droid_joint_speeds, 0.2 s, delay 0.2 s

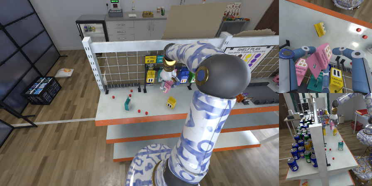R joints 29 19 26 97 -16 61 -73, 522 -89 179, 9 -11 -99, 26 96 -8, 52, tips 0 -37 140, 25 14 140, -31 19 139. Torso joints 558. Base. Camera 19 142 682, 68 -8 -73, -11 -99 0

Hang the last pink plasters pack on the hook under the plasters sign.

[0.36, -0.08, 0.12, 0.22, -0.25, -0.47, -1.51, 0.74, 0.000, 0.000, 0.000, 0.000, 0.000, 0.000, 0.000, 0.000, 0.000, 0.000, 0.000, 0.000, 0.00]
